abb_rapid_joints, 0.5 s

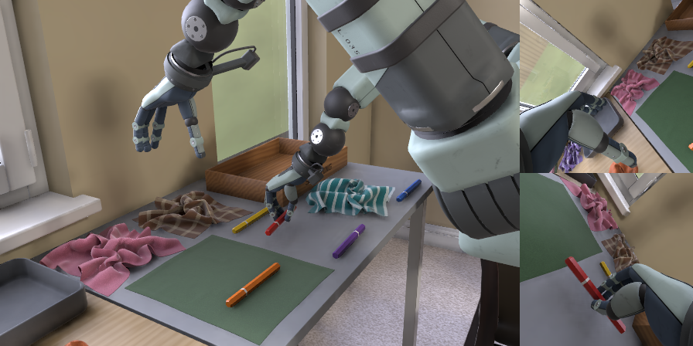R joints 116 30 38 107 27 21 -35, 542 -155 786, 1 -1 -100, 97 24 1, 10, tips 13 26 105, 18 49 106, 3 49 105, -11 47 102. L joints 152 25 42 110 49 -10 -12, 524 158 1025, 0 0 -100, -100 0 0, 81, tips 13 10 103, 18 -89 104, 3 -89 105, -11 -90 102. Torso joints 644. Base. Camera 13 657 1223, 55 -77 -33, -82 -57 -4
T_ROB_R: MoveAbsJ [115.7,29.8,37.9,107.0,27.1,21.0,-35.2], vmax, fine, tool0;
T_ROB_R: g_MoveTo 10.2;
T_ROB_R: Set_thumb [12.9,26.3,104.7];
T_ROB_R: Set_index [18.1,49.1,105.7];
T_ROB_R: Set_middle [3.1,49.1,105.0];
T_ROB_R: Set_ring [-11.0,46.8,102.5];
T_ROB_L: MoveAbsJ [152.3,25.0,41.8,109.5,48.5,-10.2,-11.5], vmax, fine, tool0;
T_ROB_L: g_MoveTo 80.6;
T_ROB_L: Set_thumb [12.6,10.3,103.3];
T_ROB_L: Set_index [17.7,-89.0,104.3];
T_ROB_L: Set_middle [3.4,-89.5,105.3];
T_ROB_L: Set_ring [-10.6,-90.1,102.1];
Set_torso [644.5];
Set_base [0.0,0.0,0.0];

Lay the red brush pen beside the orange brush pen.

T_ROB_R: MoveAbsJ [114.9,12.3,48.4,107.9,46.8,24.5,-5.1], vmax, fine, tool0;
T_ROB_R: g_MoveTo 0.0;
T_ROB_R: Set_thumb [13.4,39.7,100.6];
T_ROB_R: Set_index [17.2,41.5,103.2];
T_ROB_R: Set_middle [3.2,47.7,104.4];
T_ROB_R: Set_ring [-10.4,44.3,101.7];
T_ROB_L: MoveAbsJ [152.0,24.9,41.8,109.7,48.4,-9.9,-11.4], vmax, fine, tool0;
Set_torso [646.5];
